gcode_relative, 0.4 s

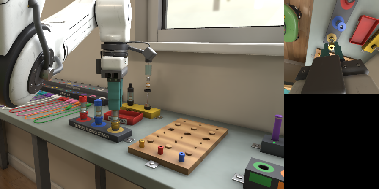R 657 333 90, -1 0 -100, 81 59 0, 21. Base. Camera 277 -80 246, 74 63 -23, 65 -76 2

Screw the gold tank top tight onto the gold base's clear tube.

G91 G1 X-0.1 Y-0.4 Z-0.1 A-0.5 B-0.1 C-48.1 S12.6
